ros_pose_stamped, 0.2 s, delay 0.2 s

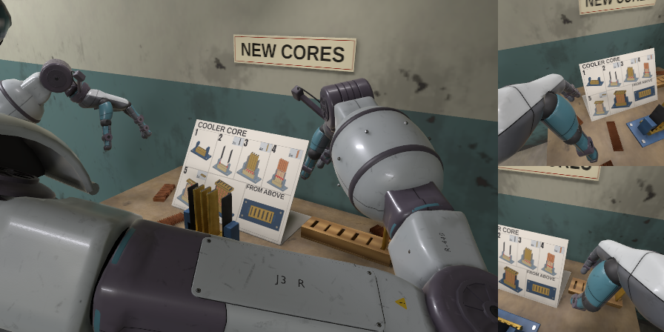R 767 -232 252, 0 43 -90, 100 -2 -1, 35, tips 22 20 153, 21 96 155, 9 54 92. L 663 334 255, 0 -42 -91, -100 0 0, 119, tips 21 14 152, 30 -130 154, 6 -130 154. Base. Camera -34 -603 612, 76 53 -38, 57 -82 -1
right_pose: {position: {x: 0.7670, y: -0.2324, z: 0.2525}, orientation: {x: -0.699, y: -0.681, z: -0.153, w: 0.155}}
right_gripper: {position: 0.0349}
right_thumb: {thumb_x: 0.0217, thumb_y: 0.0199, thumb_z: 0.1531}
right_index: {index_x: 0.0215, index_y: 0.0960, index_z: 0.1545}
right_middle: {middle_x: 0.0087, middle_y: 0.0545, middle_z: 0.0924}
left_pose: {position: {x: 0.6632, y: 0.3337, z: 0.2546}, orientation: {x: 0.689, y: -0.692, z: 0.154, w: 0.151}}
left_gripper: {position: 0.1190}
left_thumb: {thumb_x: 0.0214, thumb_y: 0.0135, thumb_z: 0.1519}
left_index: {index_x: 0.0299, index_y: -0.1296, index_z: 0.1536}
left_middle: {middle_x: 0.0058, middle_y: -0.1301, middle_z: 0.1545}
base: {forward: 0.0000, left: 0.0000, turn_left: 0.000}

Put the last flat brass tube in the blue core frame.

right_pose: {position: {x: 0.8197, y: -0.3268, z: 0.2479}, orientation: {x: -0.700, y: -0.680, z: -0.155, w: 0.153}}
right_gripper: {position: 0.0351}
right_thumb: {thumb_x: 0.0217, thumb_y: 0.0197, thumb_z: 0.1531}
right_index: {index_x: 0.0215, index_y: 0.0966, index_z: 0.1545}
right_middle: {middle_x: 0.0087, middle_y: 0.0547, middle_z: 0.0920}
left_pose: {position: {x: 0.6632, y: 0.3341, z: 0.2542}, orientation: {x: 0.689, y: -0.692, z: 0.153, w: 0.151}}
left_thumb: {thumb_x: 0.0213, thumb_y: 0.0135, thumb_z: 0.1519}
left_index: {index_x: 0.0299, index_y: -0.1295, index_z: 0.1536}
base: {forward: 0.0001, left: 0.0000, turn_left: 0.000}
